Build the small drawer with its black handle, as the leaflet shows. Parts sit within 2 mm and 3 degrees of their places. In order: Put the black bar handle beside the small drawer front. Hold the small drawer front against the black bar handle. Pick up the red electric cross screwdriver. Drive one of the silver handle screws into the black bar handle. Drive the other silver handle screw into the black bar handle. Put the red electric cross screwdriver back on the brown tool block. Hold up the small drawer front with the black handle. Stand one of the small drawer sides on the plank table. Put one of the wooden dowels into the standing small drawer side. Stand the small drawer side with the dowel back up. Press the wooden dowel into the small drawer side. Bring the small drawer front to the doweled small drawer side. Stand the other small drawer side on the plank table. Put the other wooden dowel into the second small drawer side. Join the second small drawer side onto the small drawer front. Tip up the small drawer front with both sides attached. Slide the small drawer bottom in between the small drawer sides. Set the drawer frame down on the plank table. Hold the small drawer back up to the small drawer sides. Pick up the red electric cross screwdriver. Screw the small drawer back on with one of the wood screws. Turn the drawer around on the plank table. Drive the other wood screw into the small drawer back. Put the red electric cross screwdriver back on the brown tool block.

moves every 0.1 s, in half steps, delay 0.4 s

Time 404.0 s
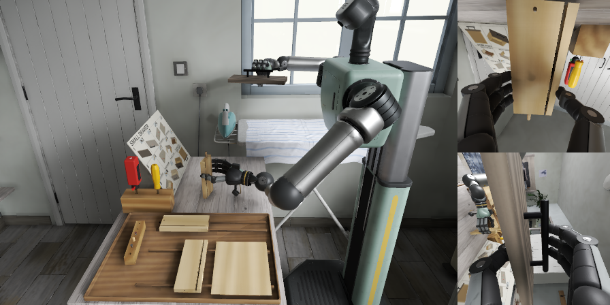C525 R532569614470502405500400498047t500466645i523530646m500530646r477530646e640568664 L475649532406496534466501406068t500545645i523459646m500459647r477459646e540621443

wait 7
Rm500480495
hold
L502498499
L502502499501500502500
L502506499e511512503
Le512512500
hold
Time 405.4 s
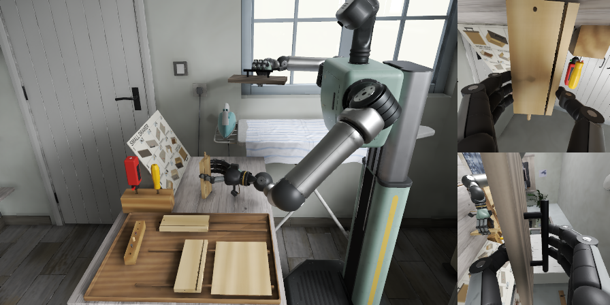C525 R532569614470502405500400498047t500465645i523530646m500530646r477530646e640568664 L474650533406496534466500406068t500545645i523459646m500459647r477459646e541622443

hold
hold
hold
hold
hold
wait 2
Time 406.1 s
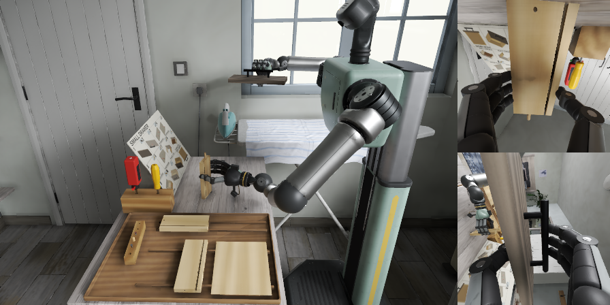C525 R532569614470502405500400498047t500465645i523530646m500530646r477530646e640568664 L474650533406495534466500406070t500546644i523458646m500459647r477459646e543624443

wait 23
Lt500475496i500515498m500514498r500514498
Lt500496500i500503500m500502500r500502500
Lt500501500i500499500m500499500r500499500
hold
Lt500501500i500499500m500499500r500499500
hold
Lt500503500i500496500m500496500r500496500
Lt500507500i500491500m500491500r500491500
Lt500510500i500489500m500489500r500489500
Lt500511500i500489500m500489500r500489500
Li500492500m500492500r500492500
Lt500504500r500495500
hold
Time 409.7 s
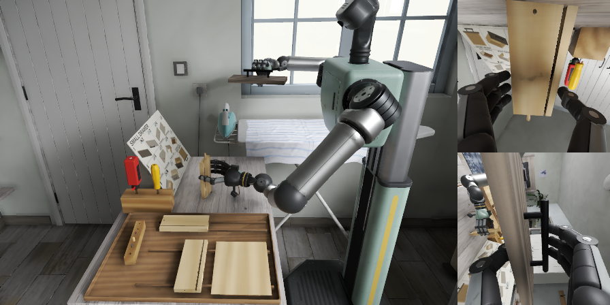C525 R532569614470502405500400498047t500465645i523530646m500530646r477530646e640568664 L474651533406495534466500406086t500553645i523449646m500449647r477449646e543624443

hold
hold
hold
hold
hold
hold
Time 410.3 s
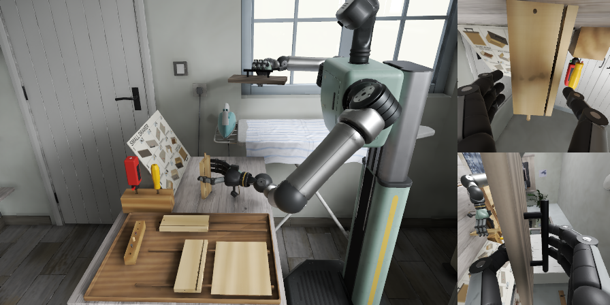C525 R532569614470502405500400498047t500465645i523530646m500530646r477530646e640568664 L474651533406495534466500406101t500560645i523442646m500442647r477441647e543624443

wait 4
L515500493e513510495
L528498488e528522485
L542492484e539528476
L550482482t500497500i500502500m500501500r500502500e547528469
L545462482t500493500i500505500m500504500r500505500e546522468
L538442486t500494500i500505500r500505500e541516468
L526436501504508502500i500506500m500504500r500505500e533508469
L515440514506516506500i500506500m500504500r500505500e522500470
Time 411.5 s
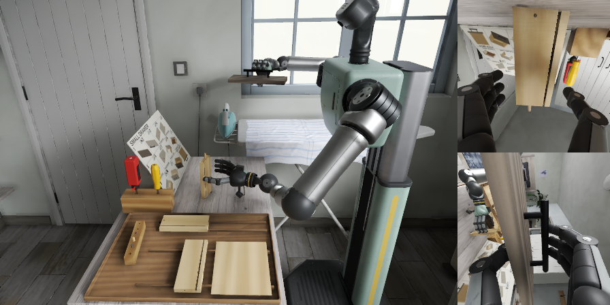C525 R532569614470502405500400498047t500465645i523530646m500530646r477530646e640568664 L480650531406495534466500406101t500560645i523442646m500442647r477442647e548628439

L509456527510524508500i500506500m500504500r500505500e501488474
L505470539511532510500t500498500i500506500m500504500r500505500
L502478543511534510500t500497500i500506500m500504500r500505500
L501480541510534508500t500496500i500505500m500505500r500505500
L504482542507536508500t500496500i500505500m500505500r500505500
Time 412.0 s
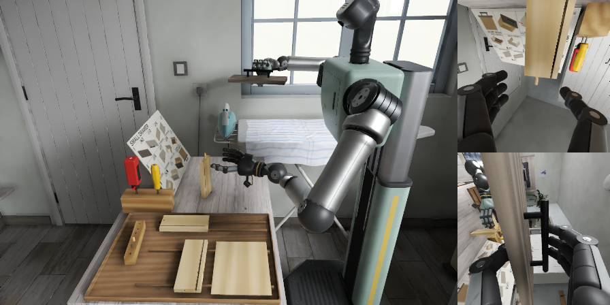C525 R532569614470502405500400498047t500465645i523530646m500530646r477530646e640568664 L488634532410491543456502410089t500555645i523450646m500448647r477449646e558630429

L508484540506536506500t500496500i500505500m500505500r500505500
L512488535504536502500t500496500i500505500m500505500r500505500
L513490534500536500500t500495500i500505500m500505500r500505500
L512490535500538500500t500495500i500505500m500505500r500505500
L512490532497538499500t500495500i500505500m500505500r500505500e465458500
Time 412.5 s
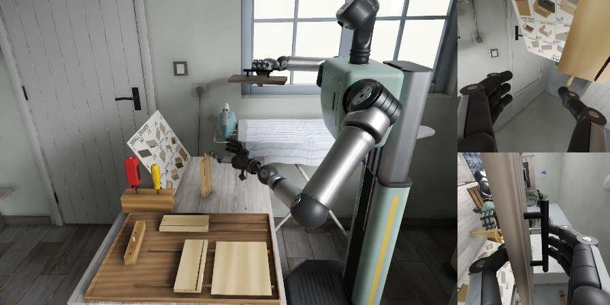C525 R532569614470502405500400498047t500465645i523530646m500530646r477530646e640568664 L489629545430480569429504429078t500550645i523458646m500454647r477457646e551622425

L512494528493536497500t500495500i500505500m500505500r500505500e465456500
L513498525492534495500t500495500i500505500m500505500r500505500e468458501
L513502522490534495500t500495500i500505500m500505500r500505500
L512500521486534492500t500495500i500505500m500505500r500505500
L511500519485532490500t500495500i500505500m500505500r500505500
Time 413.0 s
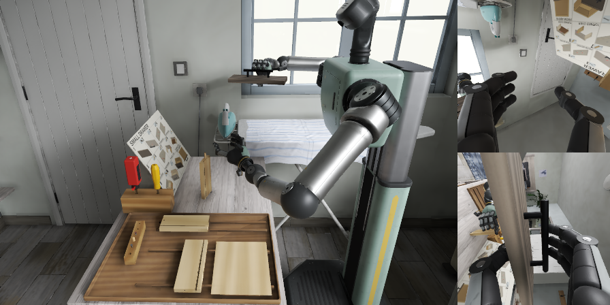C525 R532568614470502405500400498047t500465645i523530646m500530646r477530646e640568664 L493627556457482589410504457065t500544645i523465646m500461647r477464646e543612424

L510498517483530491500t500495500i500505500m500505500r500505500
L508498514480528491500t500495500i500505500m500505500r500505500
L507494508478526490500t500495500i500505500m500505500r500505500
L505492504474524488500t500495500i500505500m500506500r500505500
L504492502473522486500t500495500i500505500m500506500r500505500
